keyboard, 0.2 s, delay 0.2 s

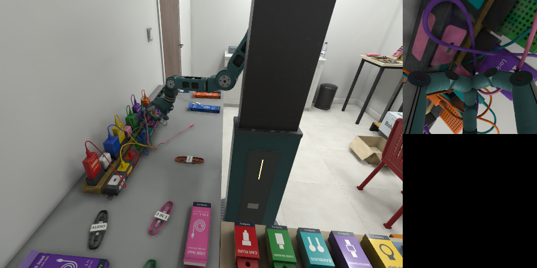R -286 511 1021, -84 54 9, -54 -84 5, 1, tips 0 -6 134, 9 5 137, -9 5 137. Base. Camera 580, 1 53 85, 100 -1 0

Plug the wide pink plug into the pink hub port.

> d10 r7 s15 x1
